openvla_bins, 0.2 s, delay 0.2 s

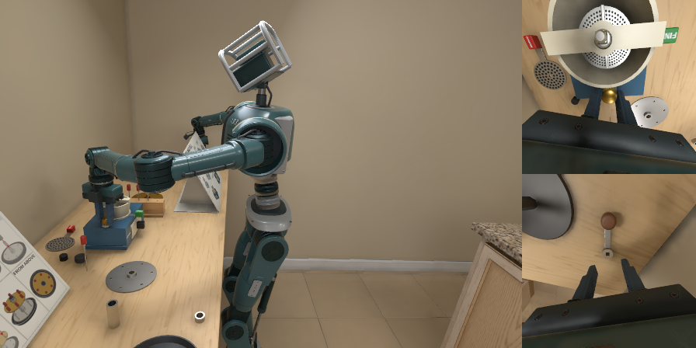R -367 -123 1870, 6 90 44, -65 -30 70, 44. L -503 146 963, -8 94 32, 97 14 -17, 25. Base. Camera 606, 8 -94 -33

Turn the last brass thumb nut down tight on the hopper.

128 128 128 128 128 128 101 129 128 128 126 150 136 92 128 128 128
